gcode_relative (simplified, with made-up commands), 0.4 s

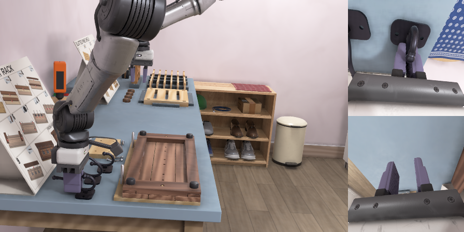R 20 -290 179, 0 0 -100, 100 0 0, 31. L 120 317 21, 0 0 -100, 4 100 0, 6. Base. Camera -96 1296 462, -1 -97 -25, -100 0 6

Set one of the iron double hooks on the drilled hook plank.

T2 G91 G1 X-3.4 Y-2.4 Z49.9 A0.0 B0.0 C0.0 S0.0
